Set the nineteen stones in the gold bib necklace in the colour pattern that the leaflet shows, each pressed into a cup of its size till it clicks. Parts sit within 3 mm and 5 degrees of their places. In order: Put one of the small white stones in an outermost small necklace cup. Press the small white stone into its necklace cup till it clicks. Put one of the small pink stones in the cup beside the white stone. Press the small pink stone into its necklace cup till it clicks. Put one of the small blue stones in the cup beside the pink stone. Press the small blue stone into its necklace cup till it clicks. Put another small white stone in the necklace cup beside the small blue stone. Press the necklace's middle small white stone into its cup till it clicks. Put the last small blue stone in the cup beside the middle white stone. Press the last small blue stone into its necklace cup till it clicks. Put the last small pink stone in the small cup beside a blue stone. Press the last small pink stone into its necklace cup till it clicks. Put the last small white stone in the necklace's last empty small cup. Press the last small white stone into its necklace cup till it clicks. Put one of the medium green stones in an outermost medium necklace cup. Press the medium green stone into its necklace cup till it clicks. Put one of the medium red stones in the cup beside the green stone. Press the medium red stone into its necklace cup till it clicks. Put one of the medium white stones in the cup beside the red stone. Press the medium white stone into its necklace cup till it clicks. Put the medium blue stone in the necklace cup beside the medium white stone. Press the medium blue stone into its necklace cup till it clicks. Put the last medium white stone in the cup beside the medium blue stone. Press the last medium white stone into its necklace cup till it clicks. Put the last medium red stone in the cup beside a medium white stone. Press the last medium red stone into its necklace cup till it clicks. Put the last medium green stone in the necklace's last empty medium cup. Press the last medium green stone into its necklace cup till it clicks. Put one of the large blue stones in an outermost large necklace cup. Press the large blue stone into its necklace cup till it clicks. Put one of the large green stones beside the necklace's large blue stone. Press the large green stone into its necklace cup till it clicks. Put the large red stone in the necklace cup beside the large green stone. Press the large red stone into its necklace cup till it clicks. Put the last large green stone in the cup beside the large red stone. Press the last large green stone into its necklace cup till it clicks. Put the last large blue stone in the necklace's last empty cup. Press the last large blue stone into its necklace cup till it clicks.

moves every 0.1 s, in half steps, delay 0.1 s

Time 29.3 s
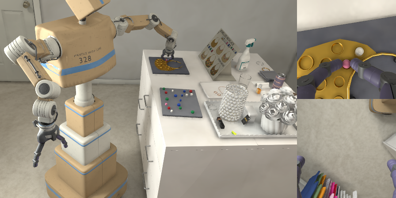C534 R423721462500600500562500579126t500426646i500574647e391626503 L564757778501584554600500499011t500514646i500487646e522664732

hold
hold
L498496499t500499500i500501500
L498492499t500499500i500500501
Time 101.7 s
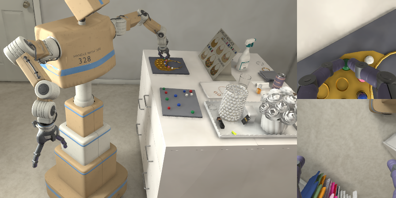C534 R423721461500600500562500579126t500426646i500574647e391627503 L560756785520583552593500464004t500510646i500489647e503663745

L497490501t500499500i500502500
L496472495t500501500i500499500e478496512
L495468475496504502500t500504500i500497500
L494474448493508503500t500512500i500489500
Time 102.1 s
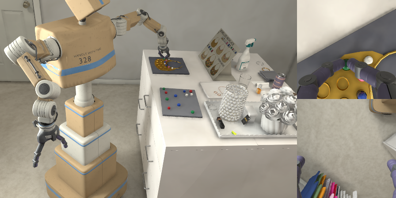C534 R423721462500600500562500579126t500426646i500574647e391626503 L560753783520584550593500463005t500510646i500489647e500663746

L494484419491512503500
L494490402488516507500i500493500
L497494394487518508500e504502501
L495496396486520507500e507504497
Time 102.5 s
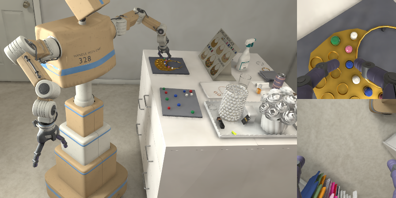C534 R423721461500600500562500579126t500426646i500574647e391626503 L559751764522589541588500453024t500521646i500480647e499662747

L495496393486522507500e513500495
L494496395487522508500e522504488
L495498393489522509500
L495498393488524511500
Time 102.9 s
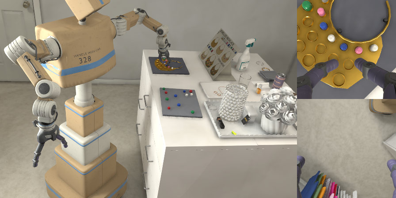C534 R423721462500600500562500579126t500426646i500574647e391626503 L559751741523593530579500439024t500521646i500480647e502662745

L495498393488526511500
L495498396488528511500
L495496396489530512500
L495496396489532512500
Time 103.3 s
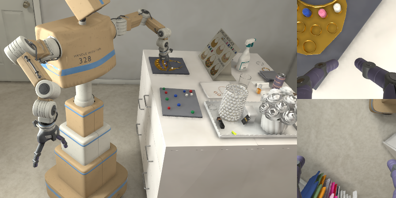C534 R423721461500600500562500579126t500426646i500574647e391626503 L559751721521596519567500426024t500521646i500480647e511661741

L495498393489532512500
L495498396492532512500
L497496394492534512500
L497496397494536513500
